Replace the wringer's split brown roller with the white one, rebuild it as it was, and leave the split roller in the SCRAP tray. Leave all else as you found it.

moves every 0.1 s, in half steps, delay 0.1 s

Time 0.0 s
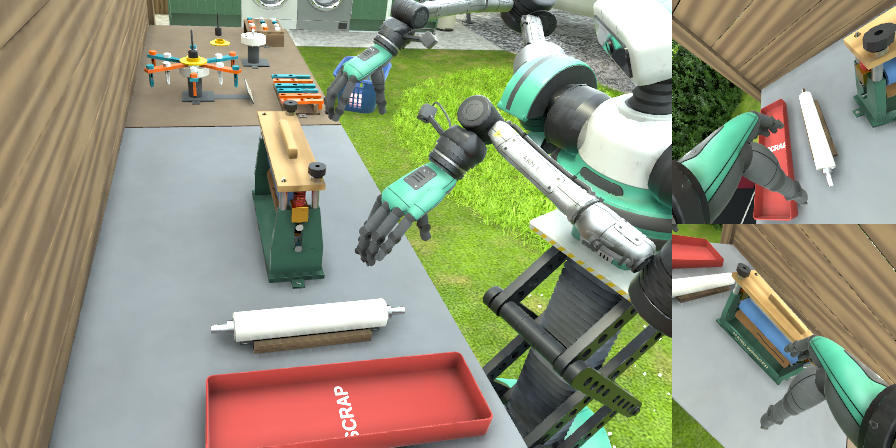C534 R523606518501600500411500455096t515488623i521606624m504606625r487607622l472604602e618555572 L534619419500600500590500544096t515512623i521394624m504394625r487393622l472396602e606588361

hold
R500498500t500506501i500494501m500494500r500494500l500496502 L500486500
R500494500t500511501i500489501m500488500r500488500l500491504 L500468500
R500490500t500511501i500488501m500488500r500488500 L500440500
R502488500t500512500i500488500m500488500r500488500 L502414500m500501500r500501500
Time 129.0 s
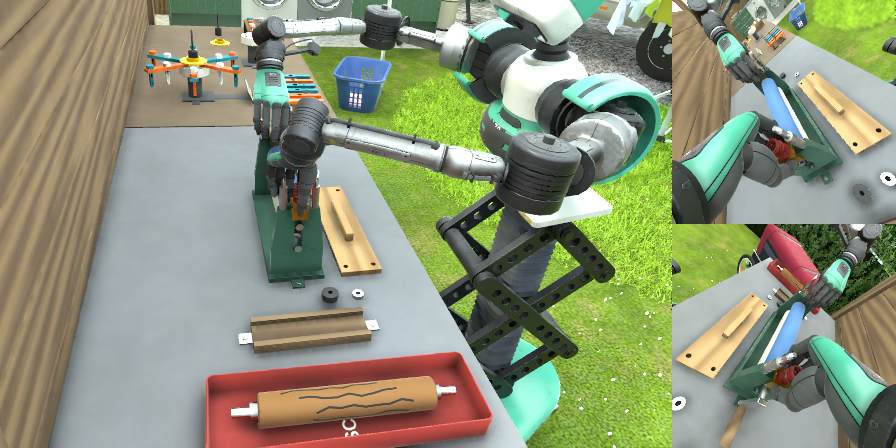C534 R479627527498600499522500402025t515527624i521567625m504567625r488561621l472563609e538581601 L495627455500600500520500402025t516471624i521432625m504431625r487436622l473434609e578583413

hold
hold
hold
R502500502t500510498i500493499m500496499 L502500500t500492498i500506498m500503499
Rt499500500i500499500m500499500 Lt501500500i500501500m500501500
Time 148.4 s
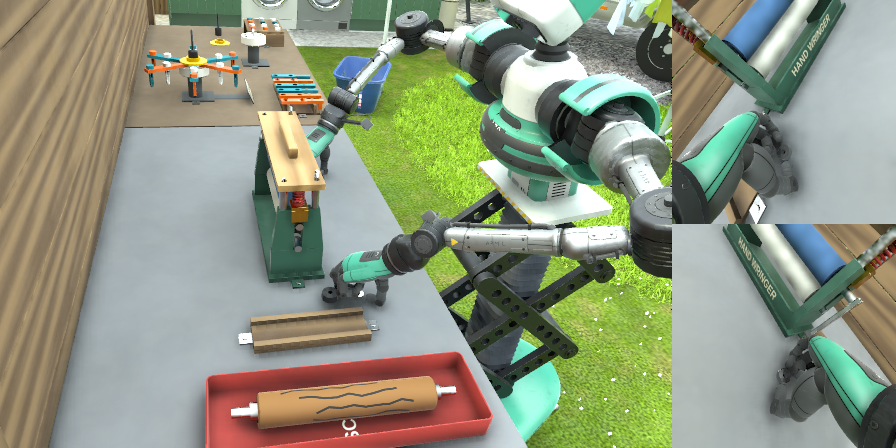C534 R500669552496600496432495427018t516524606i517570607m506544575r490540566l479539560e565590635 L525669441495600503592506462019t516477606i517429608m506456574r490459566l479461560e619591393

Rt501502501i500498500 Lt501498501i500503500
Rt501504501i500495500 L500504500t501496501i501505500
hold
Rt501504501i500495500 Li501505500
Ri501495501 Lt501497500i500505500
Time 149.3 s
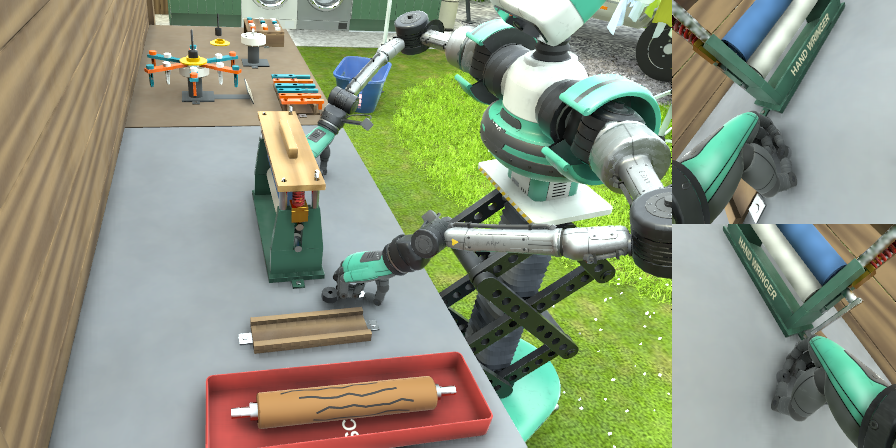C534 R500669552496600496432495427010t517528606i518562608m506543575r490540566l479539560e565590635 L525669441495600503592506462010t517472606i518438608m506456574r490459566l479461560e619591393

Rt501502499i500498498m500500498r500500499l500500499 Lt500498499i500502498m500500498r500500498l500500498
R500504500t500503499i500497498m500500497r500500497l500500497 L498502500t500498499i500503498m500500497r500500497
R500490500i500496498 L500490500t501496499i501505498m500500497l501500497
R500472500m500500497r500500497 L500472500m500500497r500500497
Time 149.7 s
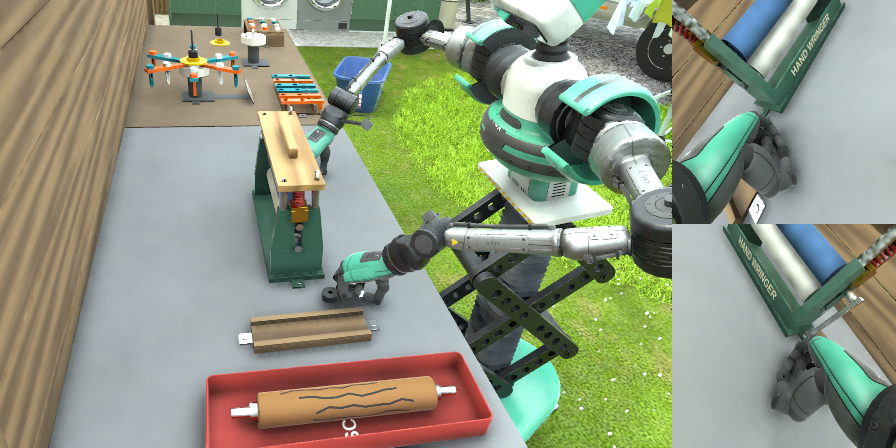C534 R500670552496600496432495427008t517529605i518561608m506544573r490540565l479539559e565590635 L525669441495600503592506462008t517471605i518439608m506456573r490459565l479461558e619591393

R498456500500498500500t500502499i501495498m500500497r500500497l501501497 L498456500500502500500t500497499m500500497r499500497l501500498
R500446500m500500497 L500446500t499498499m500500497l500500498
R498430498500494500500m500500497r500500497 L498428500500506500500m500500497r500500497l500500498
R495412497500492500500m500500497r500500497l500500498 L496414499500508500500
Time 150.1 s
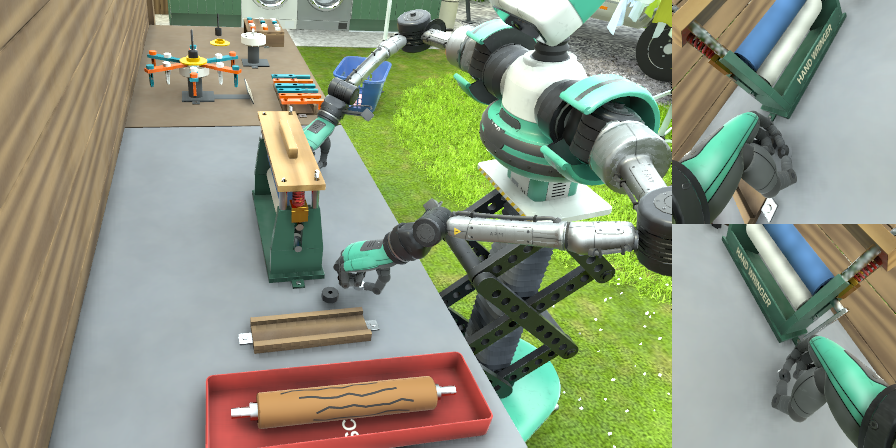C534 R500662552496600496432495427007t518530606i518561608m506544569r490540561l479540555e567589636 L525662441495600503592506461007t518470606i518439609m506456569r490460562l479461556e622590393

R495400497500490500500 L494400501500510500500m500500497r500499497l500499498
R495396497500488498500m500500497r500501498l500501498e504476503 L494396501500512498500
R495396497500488498500e496472497 L494394501500512498500
R494394499502488498500 L492394500500512498500m500499499r500499499l500499499
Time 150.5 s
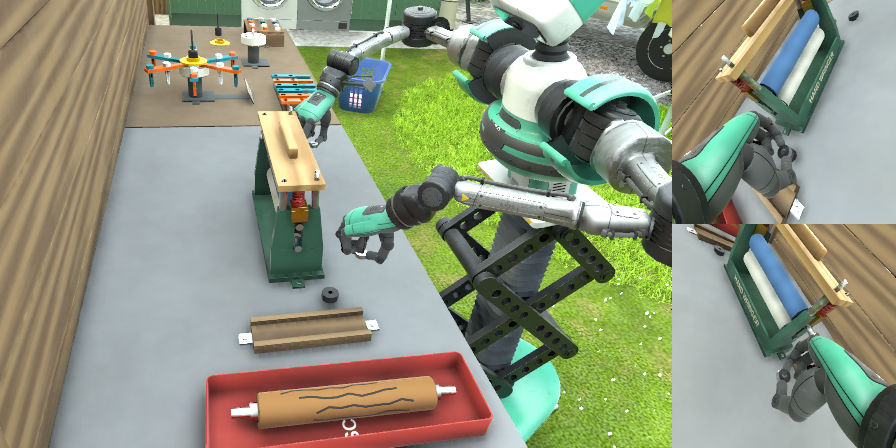C534 R499642552497600496437495422007t518530606i518561608m506544566r490540559l479540553e569586638 L524642441495600503589506455007t518470606i518438609m506456566r490459559l479460553e624587393

R494396499502488500500m500501499r499501499 L492396500500510500500
R493396496500488500500 L491396502500510500500e481472502
R485400483500488498500 L482400511498512498500e466468505
R477410465500488498500 L467408522498514498500e444464515
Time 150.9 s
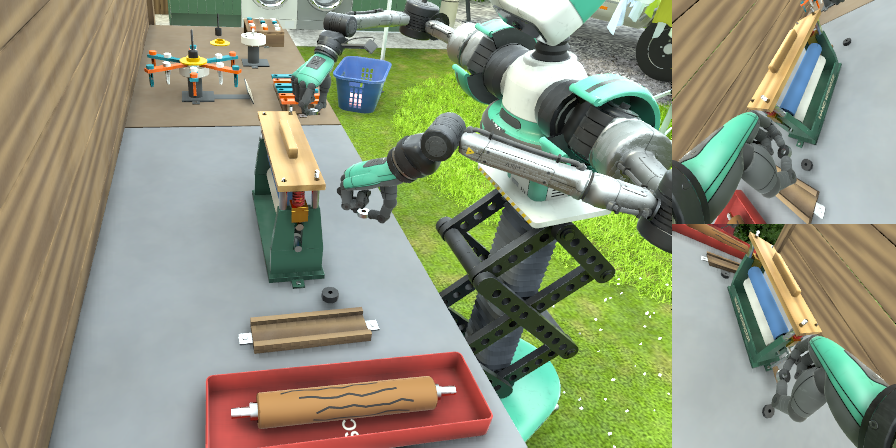C534 R498621551497600497444496417008t518530606i518561608m506544564r490542558l479541552e568580636 L522621441496600503586505449008t518470606i518438609m506455565r490458558l478459553e621583393

R465442442502486498500 L443440539500514498500e424468521
R454470423502488500500 L426470552500512500500e412470529
R454492417500490500500 L425492556500512500500e416476534
R462500427500492500500 L435502550500510500500
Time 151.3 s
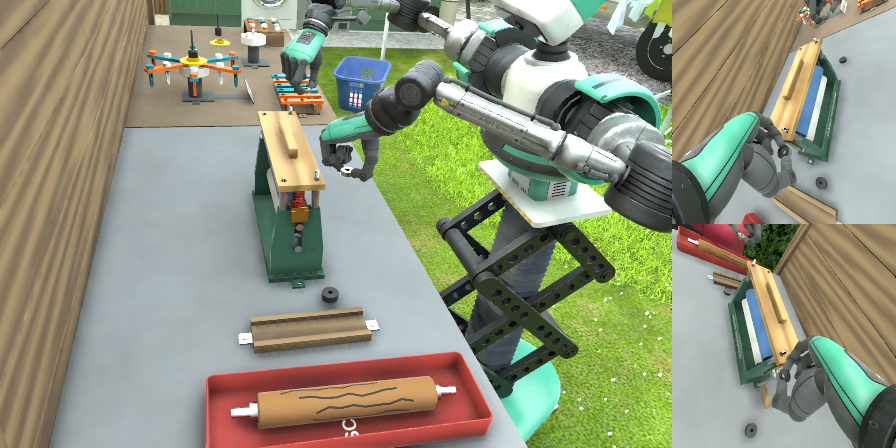C534 R491607540498600498452497412008t518530606i518561608m506545564r490542557l479541552e557573626 L512607448497600503580504440008t518470606i518438609m506455565r490458558l478459553e607576397

R477510452500494500500 L459512532
R489516475 L480516518
R496514491 L494512507500500502500
hold
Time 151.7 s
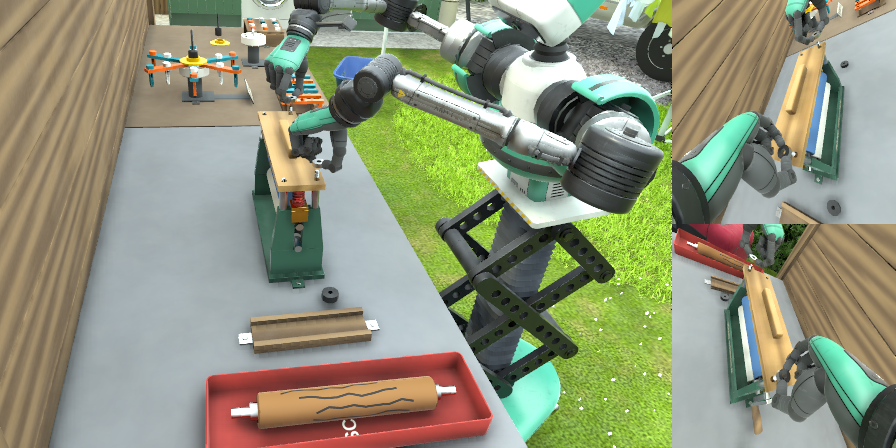C534 R486609529499600498456498410008t518530606i518561608m506545564r490542557l479541552e549572617 L502609456498600503577503437008t518470606i518438609m506455565r490458558l478459553e596574402

R500500502
hold
hold
hold
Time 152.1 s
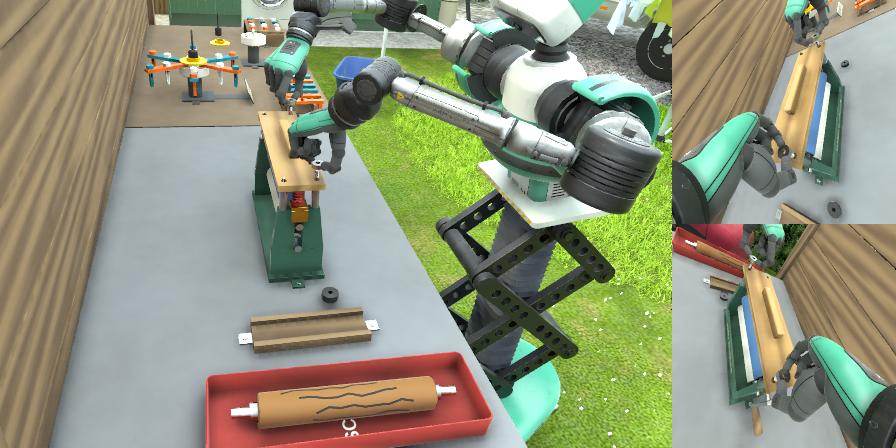C534 R485610529499600497456497410008t518530606i518561608m506545564r490542557l479541552e549572617 L502610456497600503577504437008t518470606i518438609m506455565r490458558l478459553e596574402

R500502500 L500502500
R500506500500498502500 L500506500498500500500
R500508500 L500510500
R502506500 L500508502
R502504498e502496500 L500506500
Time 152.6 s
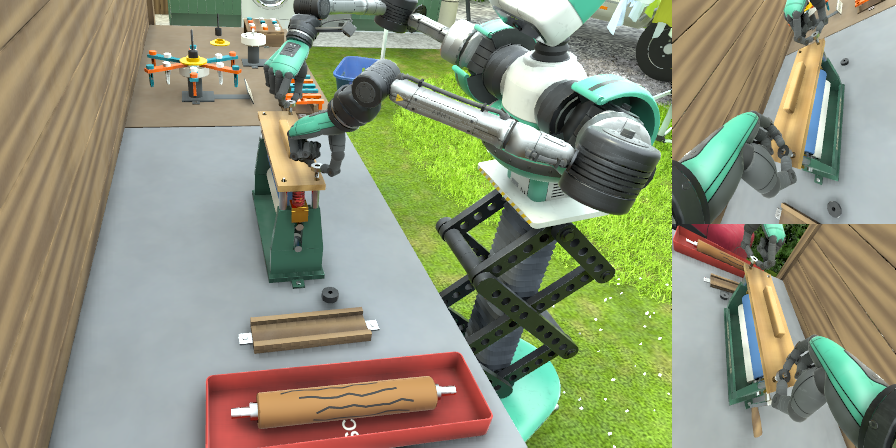C534 R485611529498600497457497410008t518530606i518561608m506545564r490542557l479541552e549573617 L502611456498600502577503437008t518470606i518438609m506455565r490458558l478459553e596574402

R502504498e502494500 L502504500
R500504500 L502504500
R500504500t499502499r500501500
R500504500 L500504500
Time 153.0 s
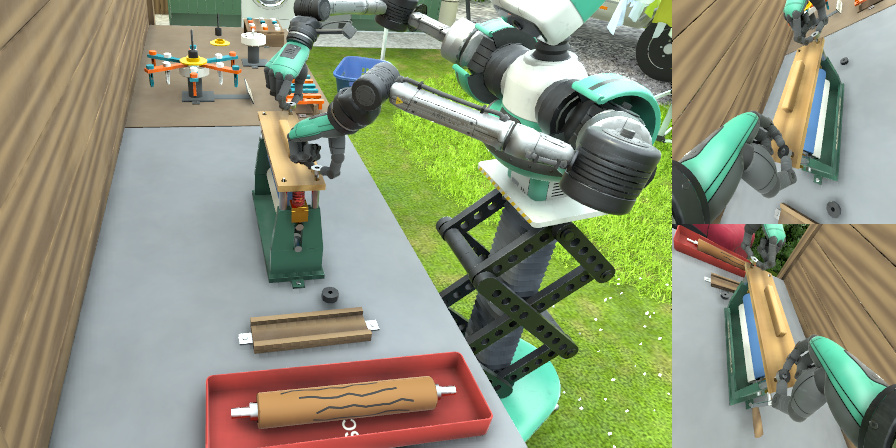C534 R485612528498600497457497410008t518530606i518561608m506545564r490542557l479541552e549572617 L502612456497600502577503437008t518470606i518438609m506455565r490458558l478459553e596574402

R500504500 L500504500
R502504500 L500504500
R502506500 L500506500
R502508500 L500510500
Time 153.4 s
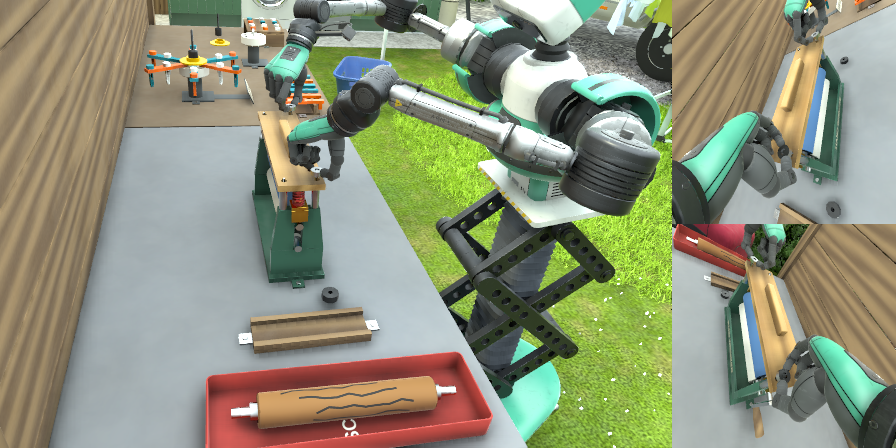C534 R486613528498600497457497410008t517530607i518562609m506545564r490542558l479541552e549573617 L502613456497600502577503437008t518470606i518438609m506455565r490458558l478459553e596575402

R500510500 L502512500
R500510500 L502510500
R500510500 L500510500
R500510500 L500508498
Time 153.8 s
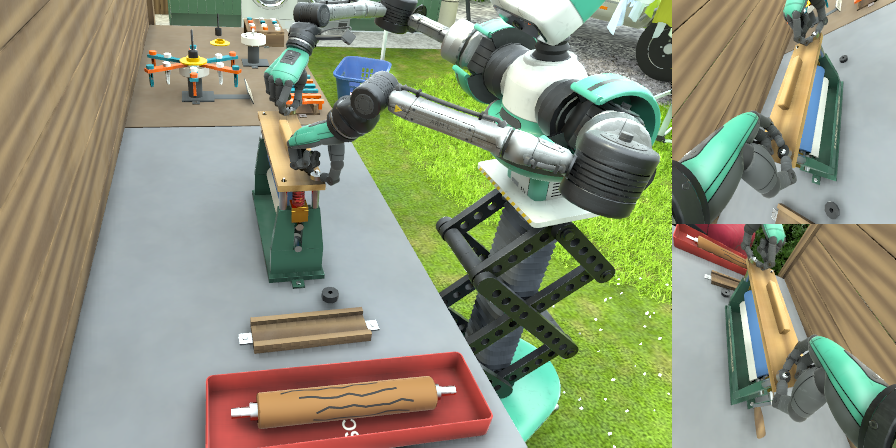C534 R486615528498600497457497410008t517530607i518562609m506545564r490542558l479541552e549573618 L502615456497600502577503437008t518470606i518438609m506455565r490458558l478459553e596576402

hold
L500502500
Lt498498498
L500502500
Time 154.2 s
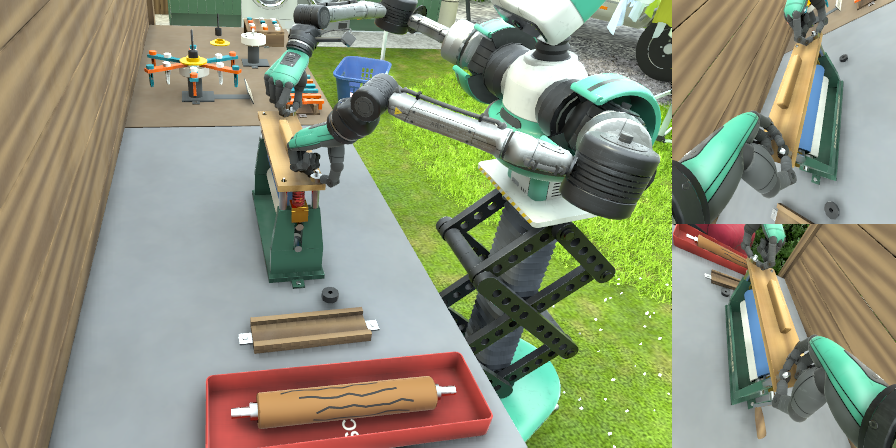C534 R486616528498600497457496410008t517530606i518562608m506545564r490542558l479541552e549574618 L502616456497600502577503437008t518470606i518439608m506455565r490458558l478459553e596576402

Rt499501499i500497499 Lt499499499i501503499
Rt500500499i500499500 Lt501500500i500501500
Rt500499500i500501500 Lt501501500i500499500
Rt500498500i500502500 Lt501502500i500498500
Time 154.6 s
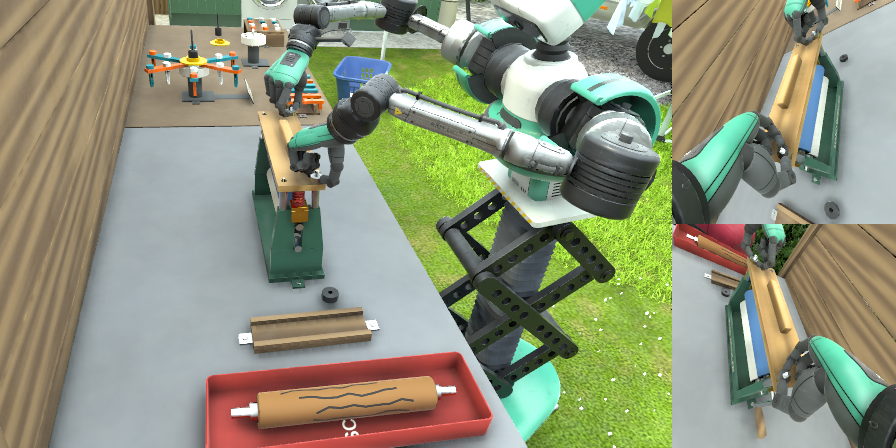C534 R486616528498600497457496410008t517530606i518562608m506545564r490542558l479541552e549574618 L502616456497600502577503437008t518470606i518438608m506455565r490458558l478459553e596576402

Rt500498500i500503500 Lt500503500i500497500
R500502500t500497500i500503500 Lt500503500
Rt499492500i499509500m500499503r500500502l500499502 Lt499508500i499491500m500501503r500500502l500500502
Rt499491501i498510500m500499506r500498503l500499504 Lt498508501i498490500m500501505l500501504
Rt499492501i498509500m500500506r500498504l500499503 Lt498508501i498491500m500501507r500501506l500501503
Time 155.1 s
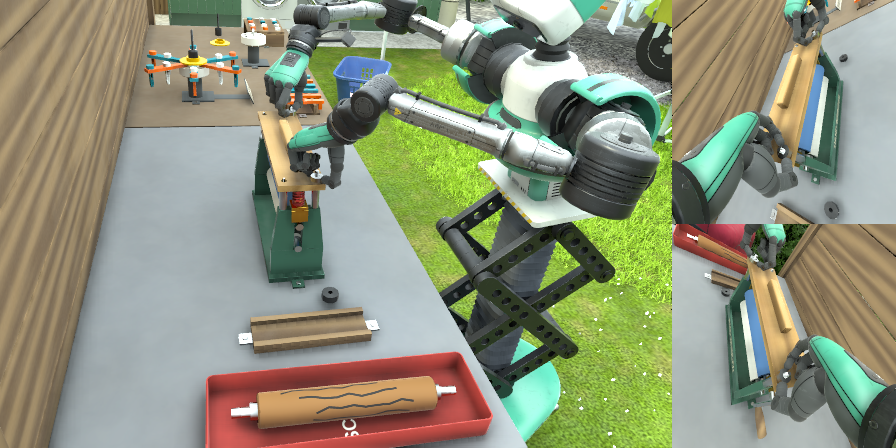C534 R486616528498600497457497410013t517527606i518565608m506544565r490542558l479541553e549574618 L502616456497600502577503437013t518474606i518435608m506455565r490458558l478459553e596576402

Rt500495501m500500506r500499503 Li498495500m500500506
R500496500t500498501i500501500m500500505r500499505l501499504 L500496500t500502500i500499499m500500505r500501506l501501504
R500484500t501503500i501496499m500500502l501499503 L500484500t500497500i500504499m500500502r500500502l501501503
R500470500t501505499i501494498m500500497r500501499l501500500 L500470500t501494499i501506499m500500497r500500498l501500500
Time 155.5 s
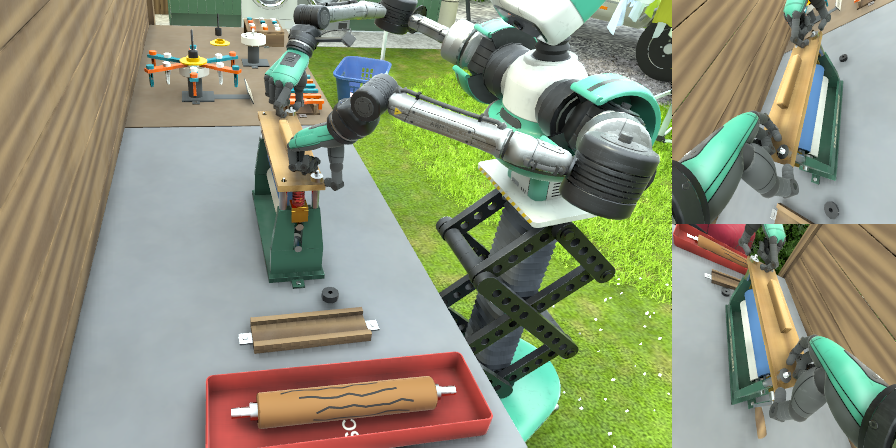C534 R486616528498600497457497410024t516520606i516574608m506544572r490540563l478539556e549574618 L502616456498600502577503437025t516481606i516426608m506456573r490459564l478460557e596576402

R500458500t500505499m500500497r500500497l501500497 L500458500m500500497
R500458512500504500500t500499500i500500501m500500502r500500502l500500501 L503458495500498500500t500499500i500500501m500500501r500500501l500500501
R498468540500510500500t500499500i500500501r500500503 L511470478500490500500i500500501l500501502
R496478571500518500500t500501500i500498501m500500501r500501501l500500501e533498537 L518478461498482498500t500501501i500498501r500500502l500500502
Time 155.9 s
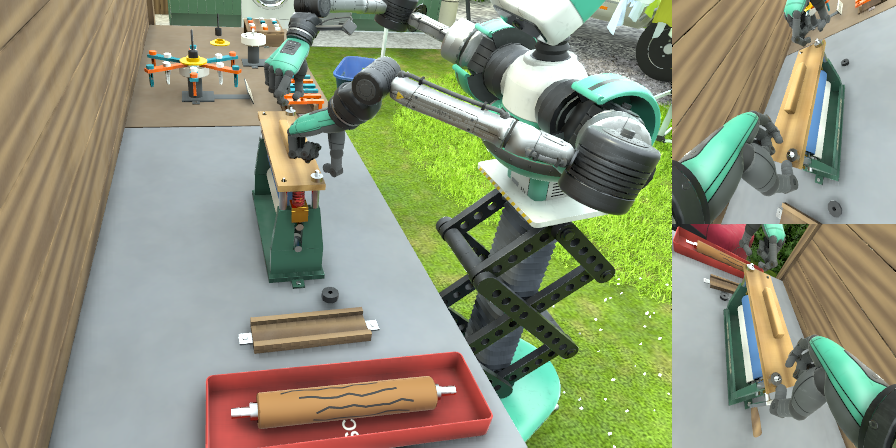C534 R485609529498600497456497410017t517524606i517569606m506544571r490540563l479539556e549572617 L502609456497600502578503437017t517476606i517431607m506456571r490459563l479460557e596574402

R496480591502524498500t500501500i500501500m500500501r500500501l500500501e542498545 L525478448498476498500i500499500r500500501l500500501e542490484
R496478599503526496500e542504543 L528478444498472498500
R495478597502526498500e539508539 L525478448498474498500
R495482585502522498500e534508531 L521484455498478498500
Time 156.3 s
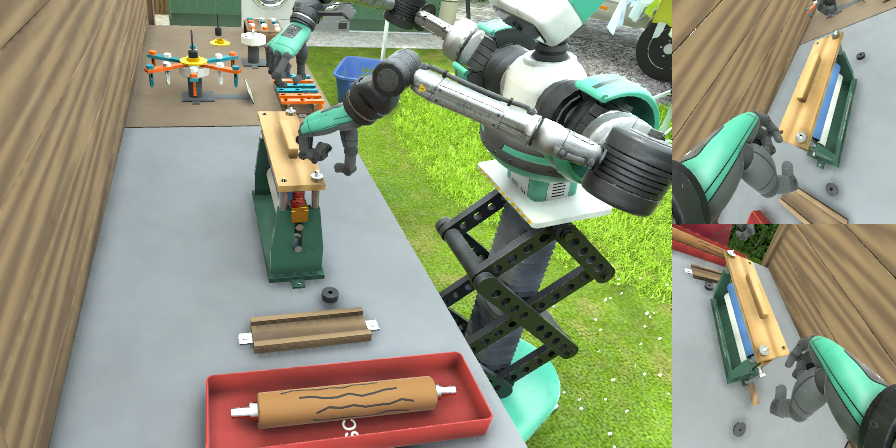C534 R484604546498600498443498418018t517524606i517570607m506544574r490540565l479539559e557572626 L506604446498600501587502450018t517477607i517430608m506456574r490459566l479461559e603572399

R495486564502518498500e524506521 L515486468498484498500
R496492542502512498500e518502514 L509492477498490498500
R498496520
L501500496500498500500
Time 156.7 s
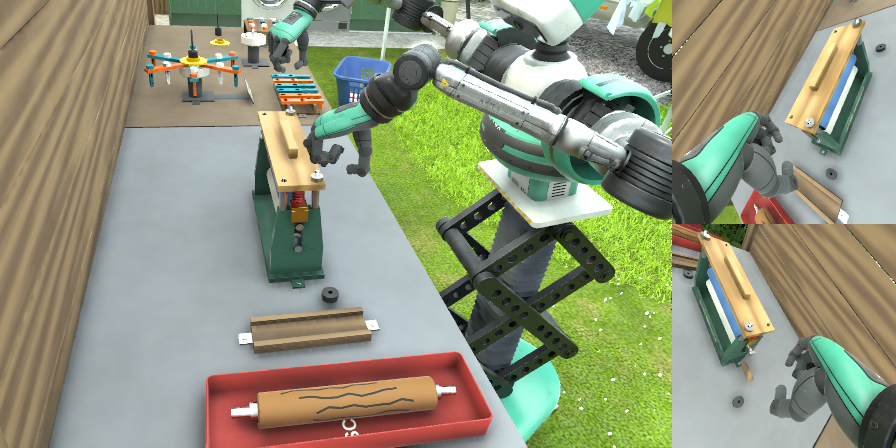C534 R483602560499600500432499426018t517524606i517570607m506544574r490540566l479539559e562574631 L510602439500600500592500461018t517477607i517430608m506456574r490459566l479461559e608572397

hold
R500500498 L500498500
hold
hold
hold
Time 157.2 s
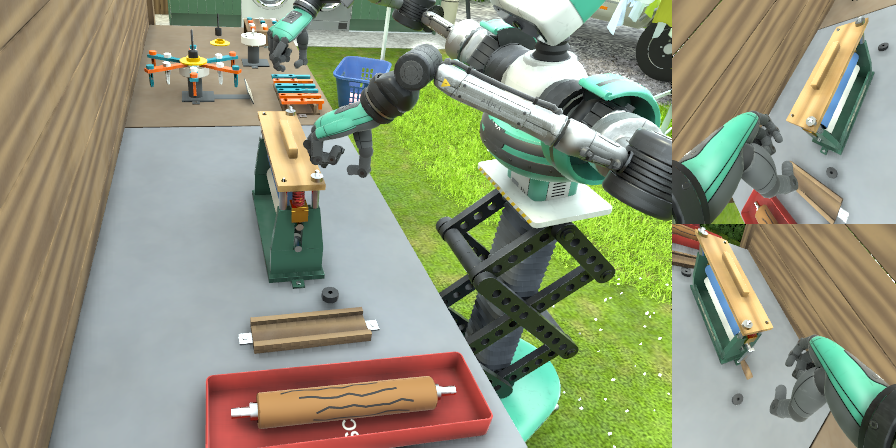C534 R483602561499600500432500427018t517524606i517570607m506544574r490540566l479539559e562573631 L510601438500600500593500462018t517477607i517430608m506456574r490459566l479461559e608572397

hold
Li500499501
R500500500 Lt501504506i499494508m499500508r500501503
Lt502515515i500481516m498492528r499501519l501503510
Lt499523517i503468514m498466546r497480547l500495533
Lt497529511i504475509m498443542r496446552l496466548
Lt498521503i504487502m499445523r498441537l491438534
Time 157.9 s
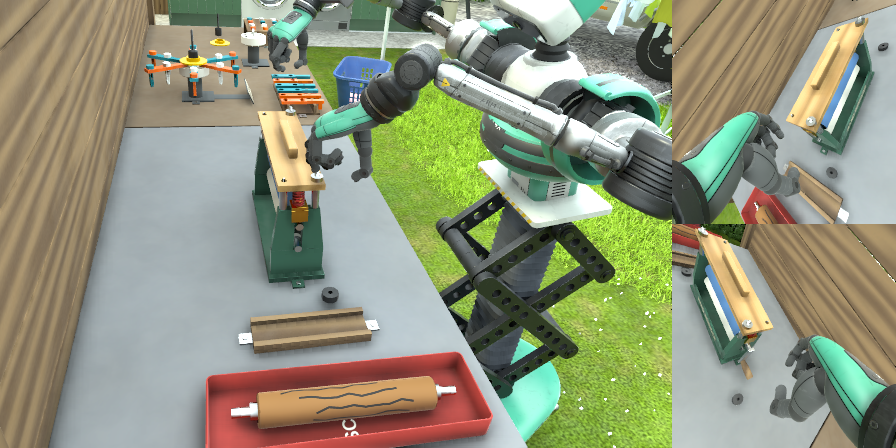C534 R483602561499600500432500427018t517524606i517570607m506544574r490540566l479539559e562573631 L510601438500600500592500462045t518490621i517410623m505449602r490461587l480464571e608572397

Lt499512499r500456511l492443512
Lt500505499i501498500m500487500r501482500l497467496
Li501498499r500488498l500486494
hold
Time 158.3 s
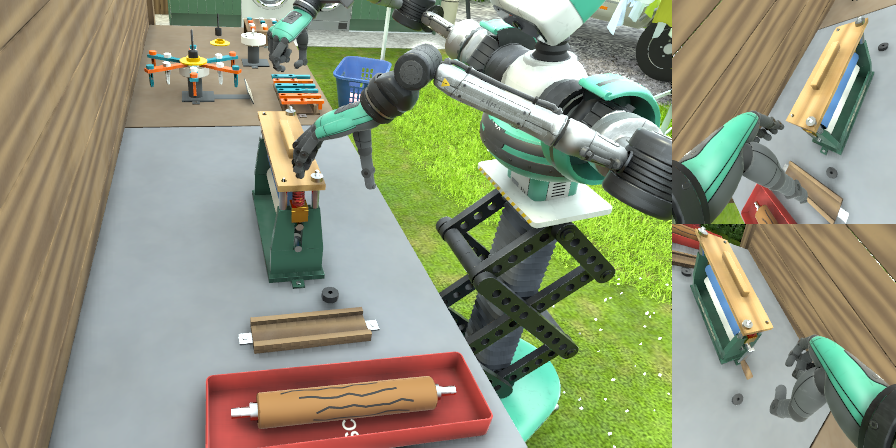C534 R483602561499600500432500427018t517524606i517570607m506544574r490540566l479539559e562573631 L510601438500600500592500462096t516511624i521396625m504395625r488401623l471402605e608572397

Rt500499502i499502503m500500501
Rt501493510i499509512m499500512r500499505l500500502
Rt501482517i501523517m498515536r499502527l502497515
Rt498472515i503530513m498547548r496531552l499513541
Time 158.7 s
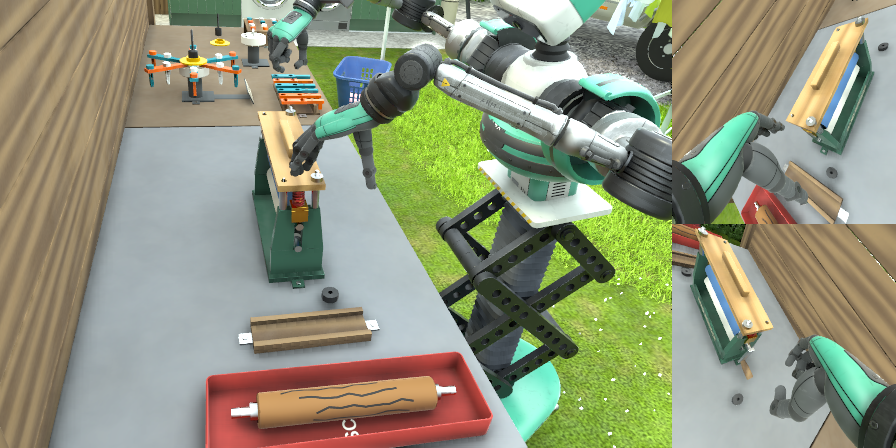C534 R483602561499600500432500427021t517522609i516574612m506543577r490540567l479539560e562573631 L510601438500600500592500462096t516512623i521399626m504394626r487393622l472397603e608572397

Rt497473508m499559538r497556550l494546546
Rt499481501i504510501m500548516r498564528l492567527
Rt500491499l492554504
Ri502502499m500509499r501514499l499524495
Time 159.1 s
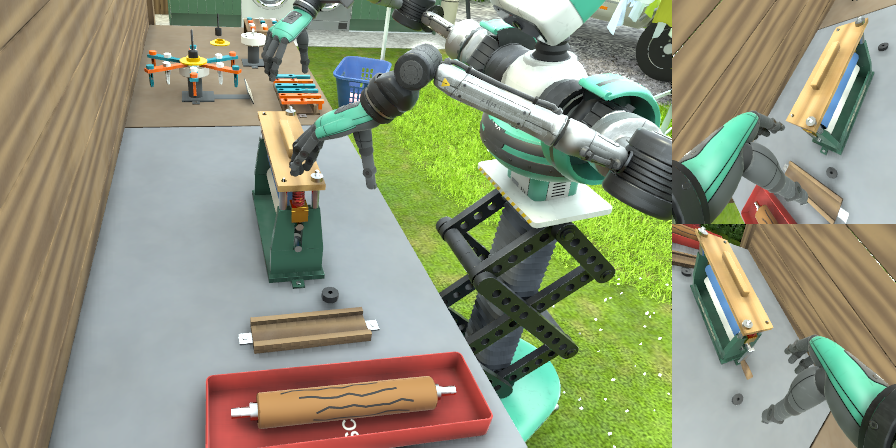C534 R483602561499600500432500427094t515491624i519604625m504597626r487588624l474577610e562573631 L510601438500600500592500462096t516512623i521399626m504394626r487393622l472397603e608572397

Rr500506499l500508496
Rt499499500
hold
R500508500500502500500t499505501i500497500m500494500r500494500l500496502 L502508500t499490502i500503500m500505500r500506500l500505503
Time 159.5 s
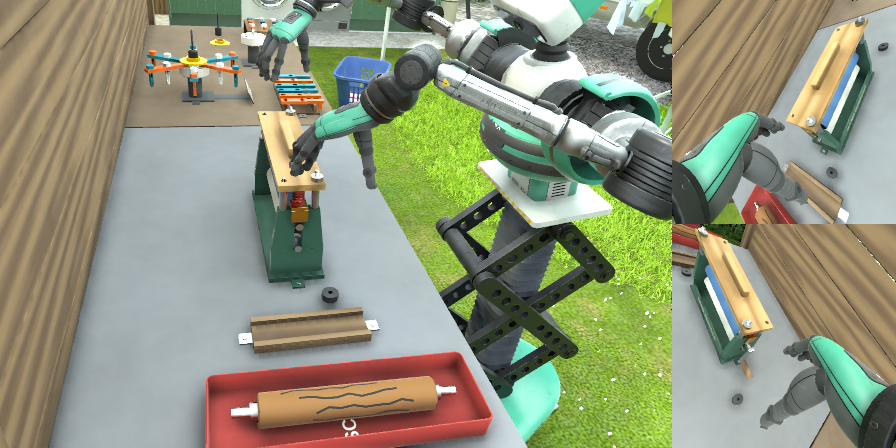C534 R483602561499600500432500427096t515488623i521602626m504606625r487606622l472604602e562573631 L510601438500600500592500462096t516512623i521399626m504394626r487393622l472397603e608572397

R502526500500506500500t500511502i500492500m500489500r500488500l501491504 L502524500t499485502i500508500m500511500r500511500l500509505
R504548503500510500500t500514501i500492499m500488500 L504548501t500485501i500508500m500511500r500512500l500510505
R503570505500514500500t500512501m500488500r500489500l500495502 L504572501t500490500m500511500r500511500l500510504
R503588505500518500500t500507500i500493499m500488500r500489500l500494503 L506588499t500492500i500506499m500511500r500512500l500509502
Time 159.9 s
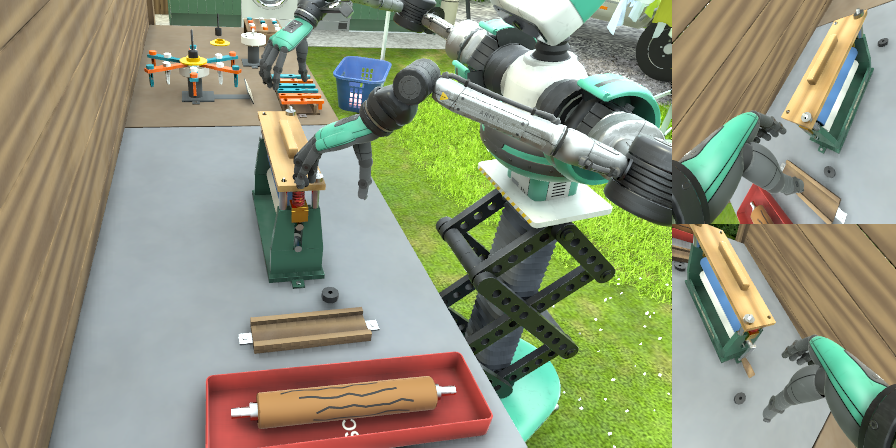C534 R483608561499600500428500430081t515498624i521592626m504595625r487595622l473596606e563575632 L510608438500600500592500462076t515497625i521408626m504404626r487404622l472406608e609574397

R505596505498522500500i500489500m500488500r500489500l500490503 L506596499t500489499i500508499m500511499r500512500l500512501
R505598505498522500500t500501498i500487500m500488500r500489500l500488502 L506598499t500489500i500509500m500512500r500512500l500510500
R505600507500522500500t500507499i500489500m500495500r500494500l500489501e509516508 L506600499i500510500m500511500r500505500e509520494
R505596505500520500500t500510500i500495500m500495500r500495500l500495500 L508596502t500497500i500505500m500505500r500505500l500500499
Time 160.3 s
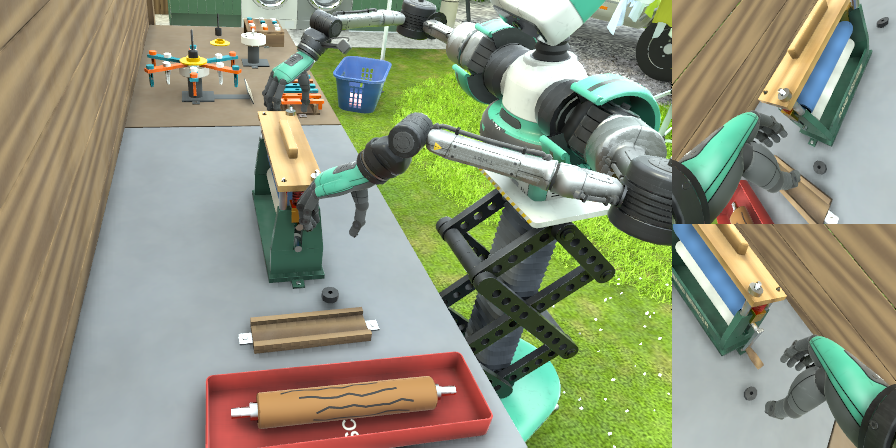C534 R484629563500600500419500442061t515504625i521580625m504581625r487582622l473584609e566581635 L511628438500600500592500462053t515486625i521416626m504418625r487419622l472421610e611580395

R505590505500518500500t500511500i500497500m500497500r500496500l500496500 L506590499t500498500i500504500m500504500r500504500l500500499
R505578505500516500500t500501500i500498500 L506578499
R503556505500512500500t500504500i500495500m500496500 L504556499t500495499i500504499m500503499r500502500
R502532502500508500500t500503500i501500500m500499500 L502532500t500499500i500501500m500501500
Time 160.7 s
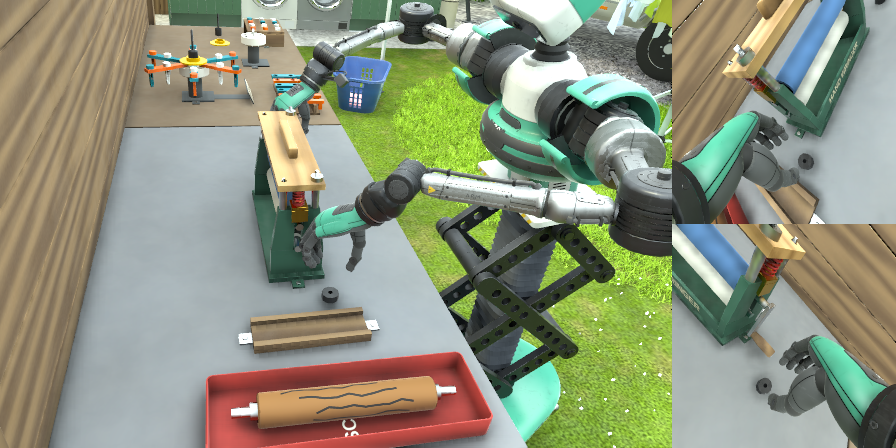C534 R485646564500600500412500452048t515513625i521576625m504577625r487577622l472579609e566584636 L513646438500600500592500462045t515483625i521422626m504424625r487423622l472421609e612584395

R500514500i500499500m500499500 L502514500i500501500
Ri500503500m500501500 Lt500502500
Li500501500m500499500
hold
hold
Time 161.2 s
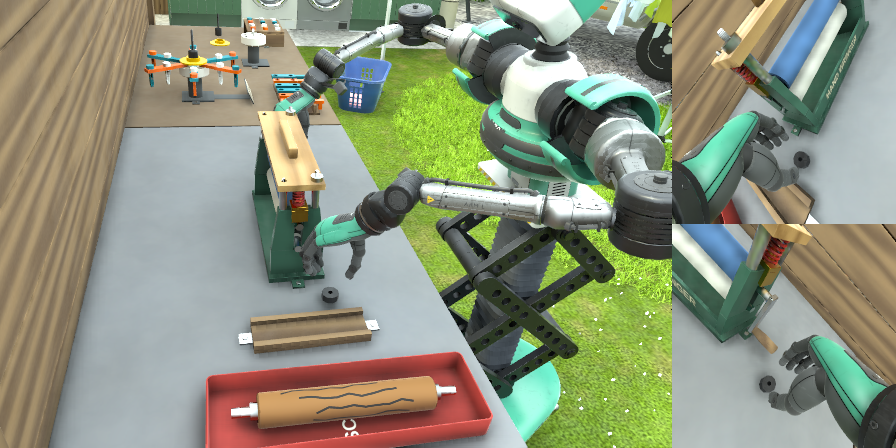C534 R485649564500600500411500454044t515517625i521576625m504576625r487577622l472579609e565585635 L513649438500600500592500462044t515482624i521423626m504424625r487423622l472421609e611586395

hold
hold
R500498502
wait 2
L500500500
hold
R502502500 L500502500
R500514500 L500514500
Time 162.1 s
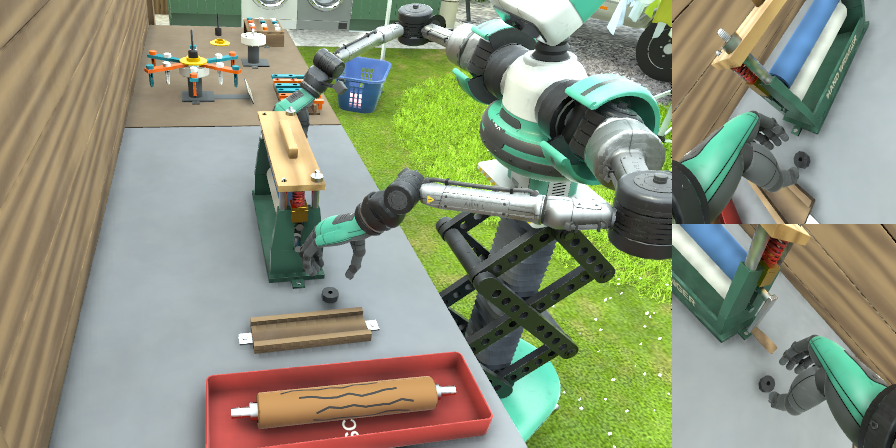C534 R485649564500600500411500454045t515517625i521577625m504576625r487577622l472579609e566585635 L513649438500600500592500462044t515483624i521424626m504423625r487423622l472421609e611586395

R498530500 L500530502
R498542502 L498544502500500498500
R498546502500502500500 L498548502
R498540500 L498540500
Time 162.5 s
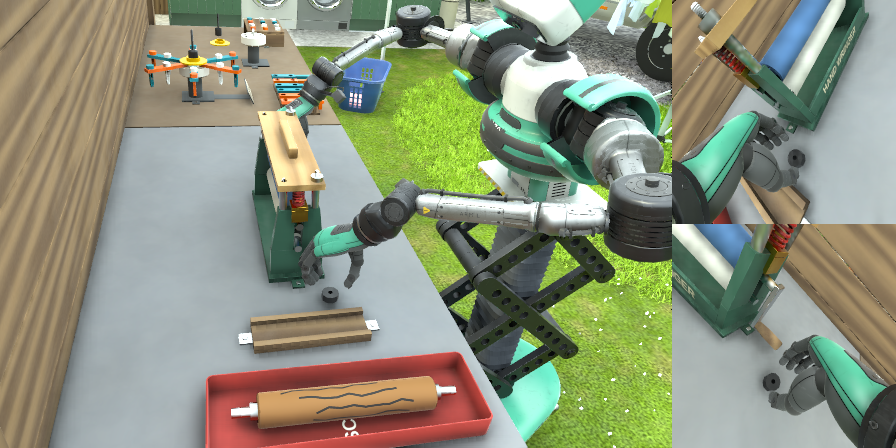C534 R484656564500600500411500454045t515517625i521577625m504576625r487577622l472579609e565586635 L513656439501600500592499462044t515483624i521424626m504423625r487423622l472421609e610587395

R500532500 L500532500e491500502
R500526500e495498497 L502526500
R500524500t500503500i500497500m500497500r500496500l500497500 L502522500498500500500t500497500i500503500m500503500r500503500l500504501
R500512500t500509500i500492500m500491500r500491500l500491500 L500514500t500492500i500509500m500508500r500509500l500510501
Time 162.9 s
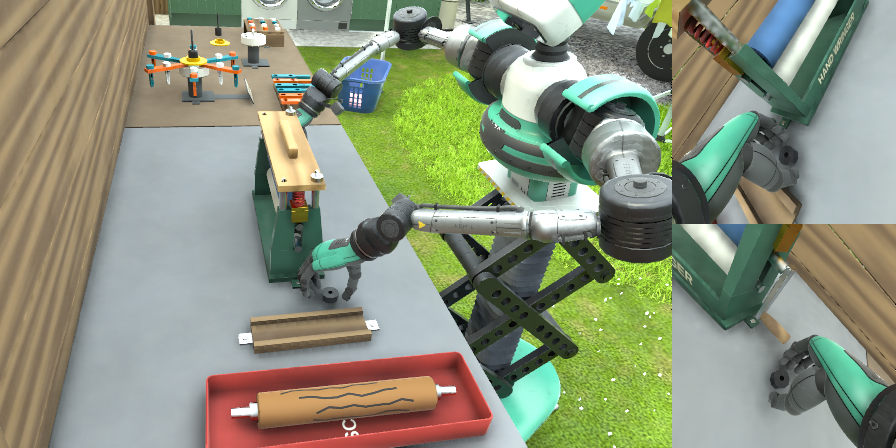C534 R484663564500600500411500455045t515517625i521577625m504576625r487577622l472579609e563587634 L513663439501600500592500462044t515483624i521424626m504423625r487423622l472422609e608588396

Rt500512500i500488500m500488500r500488500l500488500 Lt500488500i500512500m500512500r500512500l500512500
Rt500503500i500499500m500499500r500495500l500494500 Lt500498500i500501500m500501500r500505500l500505500
Rt500508498i500496499m500498499r500495499l500495500 Lt500494499i500503499m500501499r500505500l500504500
Rt501512497i500495499m500497499r500497499l500497500 Lt500502500i500501500m500504500
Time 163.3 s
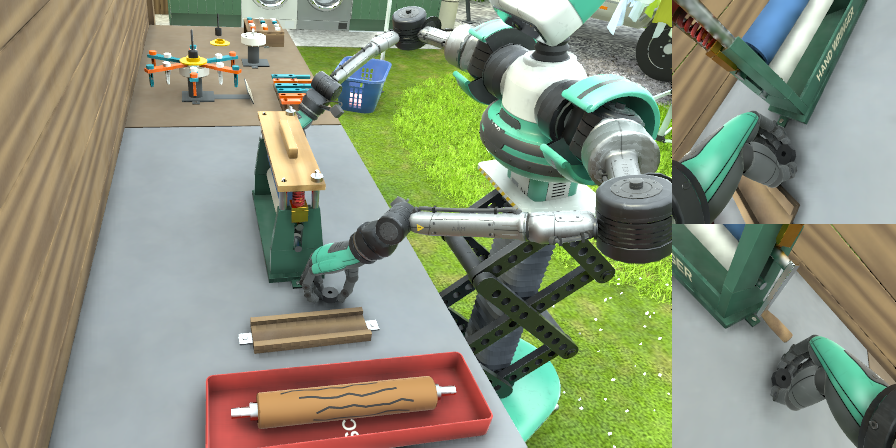C534 R484664564500600500411500455029t515525625i521569625m504569626r487567622l472569609e562587633 L512664439501600500592499462029t515475624i521431626m504431625r487433622l472432609e607588396

R500500500t501516496i500491498m500494498r500498500l500498500 Lt500496500i500505500m500503500
Rt501512497r500497500l500497500 Lt501492499i500506499m500503500r500504500l501503500
R500498500m500494498 L500496500t501492499
R500484500 L500482500t501492498
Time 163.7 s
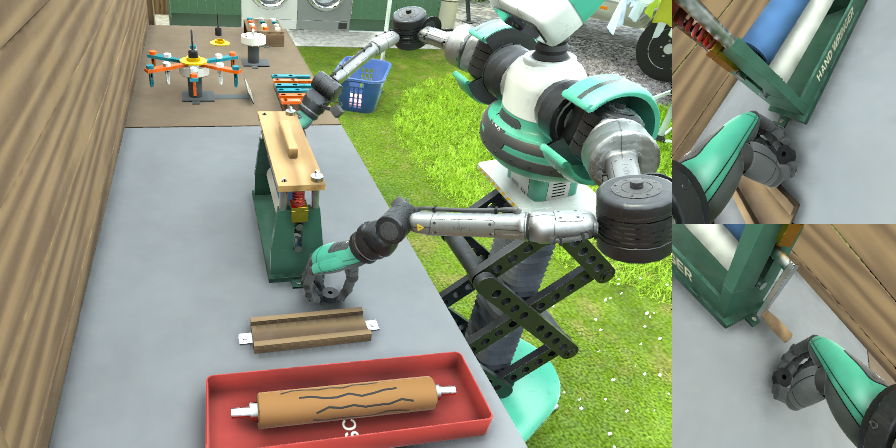C534 R484664564500600500411500455023t515529624i521567625m504568625r487564622l472565609e562587633 L512664439501600500592499462024t515473624i521434625m504433625r487437622l472435610e607588396

R500464500m500495499 L500460500t500492498i500505499
R500440500t500512497 L502432500t500490498i500507499m500504499r500502500l500502500
R500422500500498500500 L502412500500498500500
R500410498500494500500 L500404500500486500500t501490498i499508498m501505499l500502500
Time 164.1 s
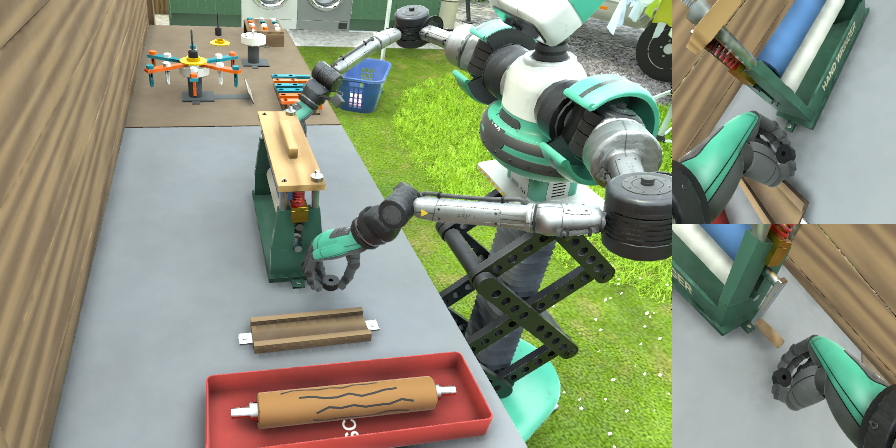C534 R484655564500600500411500455023t515529624i521567625m504568625r487562621l472564609e564586634 L513654439501600500593499462023t515472624i521434626m504433625r487439622l473437610e609587395

R500406498500488500500 L498404502500470500500t501489497
R498402498502470500500 L498410502500446500500t501488497l500501500e504468501
R496402497502452500500 L496414501500426500500t501486496i500508498m500505498
R495402495500440500500 L496416501500416500500
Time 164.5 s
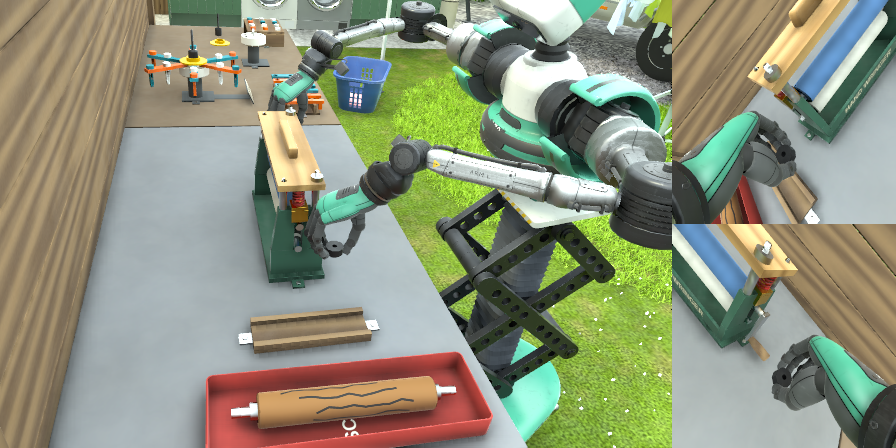C534 R484635564499600501418500442023t515529624i521567625m504568626r487562621l472564609e566583636 L512635438501600500599499489023t515472624i521435626m504433626r487440622l473439609e612582395

R495406495500438500500 L495418503500412500500
R495402493500438500500e472472476 L494418501500412500500e447450530
R496404489500438500500e464468468 L493420503500412498500
R498410477500432500500e454470456 L493424505498412498500
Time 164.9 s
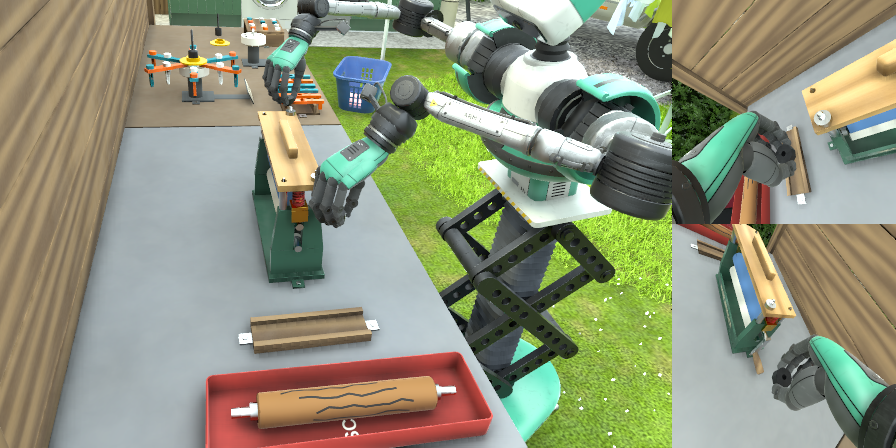C534 R483616562500600500451500413023t515529624i521567625m504568626r487562621l472564609e563578633 L511618438500600500587500549023t515472624i522435626m504433625r487440622l473439609e604574398

R502422460500426500500e441466439 L492428511498414498500
R505448436502426500500 L488442520498414498500
R507470416502430500500 L483454531500414498500e421444586
R511494406500434498500 L476472548500414498500e423434609
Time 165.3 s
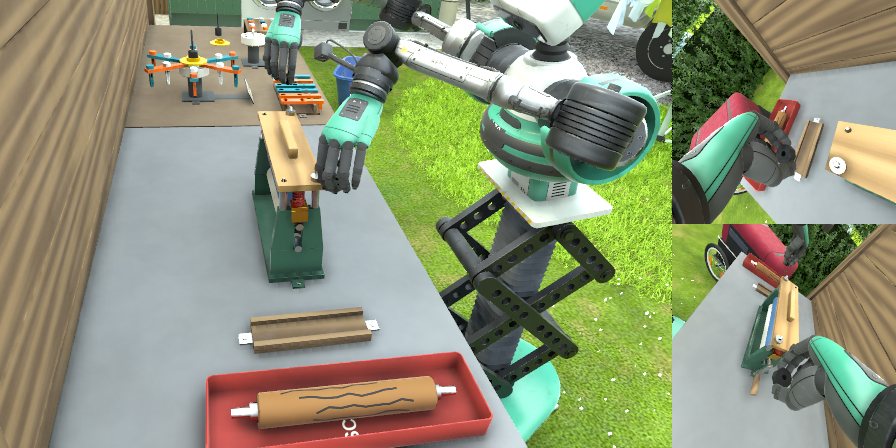C534 R484601552499600500500500400023t515529624i521567625m504568626r487562621l472564609e552572621 L509604441500600500542499591023t515472624i522435626m504433625r487440622l473439609e590563409

R511502406500438500500 L472484560498414498500e429434628
R511504416500446500500 L473496564498420498500e436450634
R508504428500454500500 L476500560498430500500e447478618
R508510453500470500500 L483508542500454502500e463502574
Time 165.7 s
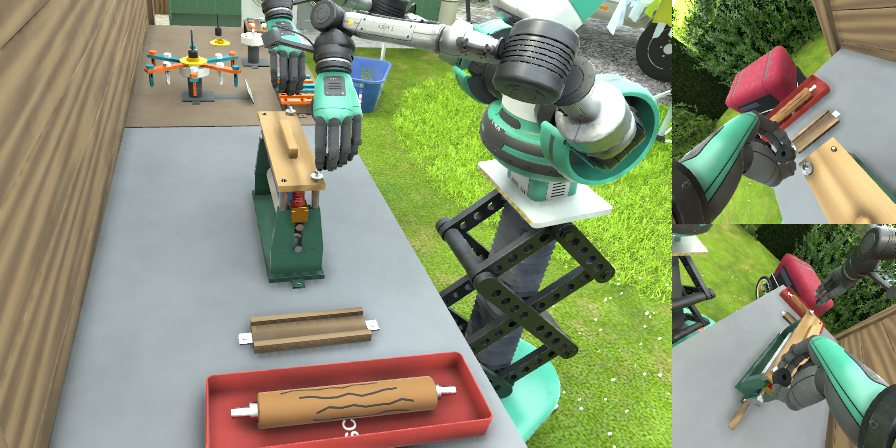C534 R486602534500600500541500409023t515529624i521567625m504568626r487562621l472564609e541570603 L503601453501600500484500599023t515472624i522435626m504433625r487440622l473439609e575551433

R506516473500484502500 L492516521500476502500
R502510490 L497512505500490500500
R501504496
R500500502500500500500 Lt502487496i499509497m500506498
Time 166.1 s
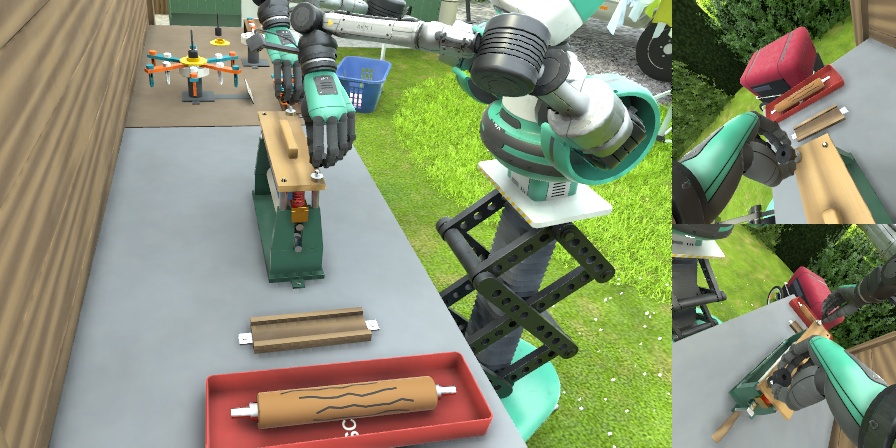C534 R487604529500600500551500414023t515529624i521567625m504568626r487562621l472564609e538571596 L502604457501600500468501595023t515472624i522435626m504433625r487440622l473439609e569552444

hold
hold
hold
L500502498
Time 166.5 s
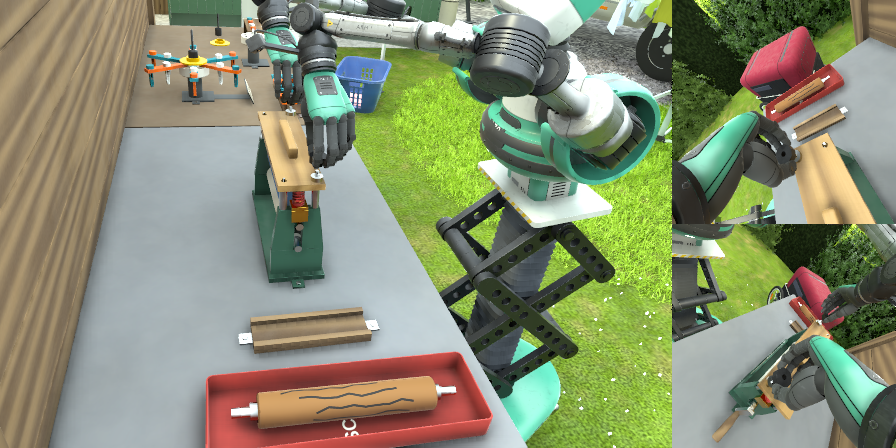C534 R487604529500600500551500414023t515529624i521567625m504568626r487562621l472564609e538571595 L502604457501600500468500595022t516472624i521435625m504434625r487440622l473439609e569552444

R502502500502500498500 L500504498500500502500
R502504502 L501506496
R500506502 L501506496
R500506502500498500500 L500506498
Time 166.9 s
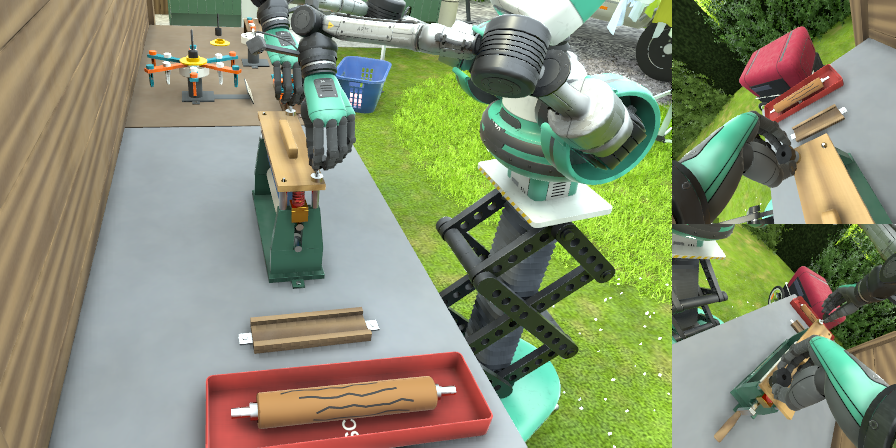C534 R487605529500600501551500414023t515529624i521567625m504568626r487562621l472564609e538571595 L502605456500600500468500595022t516472624i521435625m504434625r487440622l473439609e569552443

L500506500
R502504500i499493499m500494498 L500504500500500502500
R500504500 L500504500
R500504500
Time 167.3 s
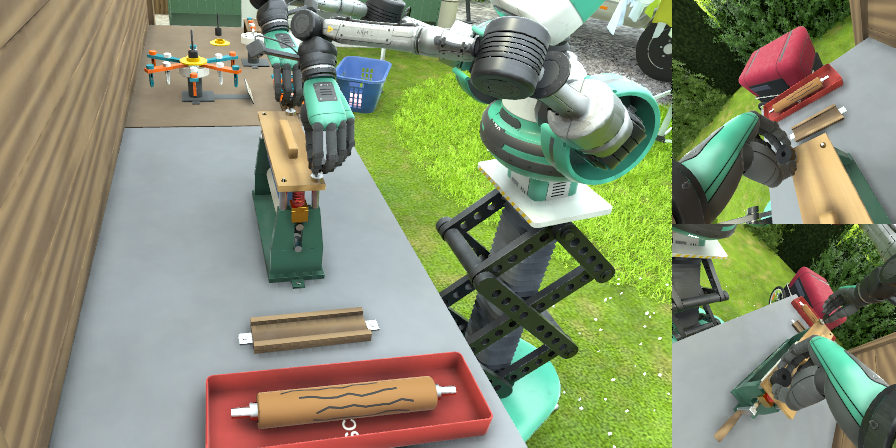C534 R487606529500600501552500414023t515529624i521567625m504568626r487562621l472564609e537572595 L501606456500600500468500595022t516472624i521435625m504434625r487440622l473439609e569553443

R500504500 L502504500
L500504500
R500504500 L500504500
L500502500
